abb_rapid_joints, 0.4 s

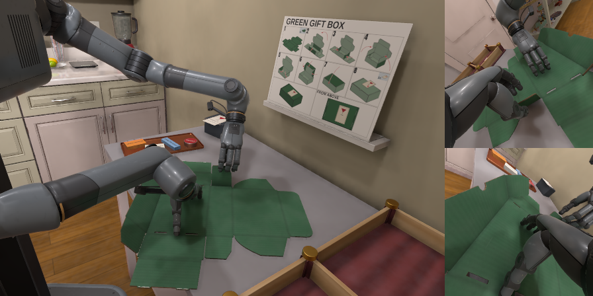R joints 24 26 -52 92 59 -53 -41, 472 20 7, 3 4 -100, 9 100 4, 96, tips 16 -33 111, 31 119 115, 6 121 116, -19 120 113. L joints 42 37 -38 67 90 -78 -70, 586 181 84, -10 1 -99, 2 100 1, 38, tips 17 -21 124, 26 -77 125, 6 -75 125, -15 -73 121. Torso joints 760. Base. Camera 559 -601 529, 2 89 -45, 100 0 4
T_ROB_R: MoveAbsJ [24.5,26.1,-52.0,92.0,58.5,-53.4,-40.7], vmax, fine, tool0;
T_ROB_R: g_MoveTo 96.0;
T_ROB_R: Set_thumb [16.2,-33.5,110.7];
T_ROB_R: Set_index [30.5,118.8,115.4];
T_ROB_R: Set_middle [5.6,120.6,116.3];
T_ROB_R: Set_ring [-19.3,120.1,113.3];
T_ROB_L: MoveAbsJ [41.9,36.9,-38.2,67.2,89.8,-78.3,-69.8], vmax, fine, tool0;
T_ROB_L: g_MoveTo 38.2;
T_ROB_L: Set_thumb [16.7,-21.3,123.8];
T_ROB_L: Set_index [26.3,-77.2,125.0];
T_ROB_L: Set_middle [5.6,-74.8,124.8];
T_ROB_L: Set_ring [-15.0,-73.5,120.9];
Set_torso [760.0];
Set_base [0.0,0.0,0.0];

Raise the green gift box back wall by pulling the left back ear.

T_ROB_R: MoveAbsJ [25.0,25.5,-52.7,90.6,57.9,-54.0,-40.3], vmax, fine, tool0;
T_ROB_R: g_MoveTo 95.4;
T_ROB_R: Set_thumb [16.5,-33.9,110.1];
T_ROB_R: Set_index [30.4,119.1,115.8];
T_ROB_R: Set_middle [5.6,115.7,119.1];
T_ROB_R: Set_ring [-19.7,120.0,113.3];
T_ROB_L: MoveAbsJ [42.0,36.2,-38.4,65.5,89.7,-78.0,-70.9], vmax, fine, tool0;
T_ROB_L: g_MoveTo 23.5;
T_ROB_L: Set_thumb [16.7,-26.5,123.9];
T_ROB_L: Set_index [25.6,-67.8,124.1];
T_ROB_L: Set_middle [5.6,-66.7,123.9];
T_ROB_L: Set_ring [-14.6,-65.8,120.9];
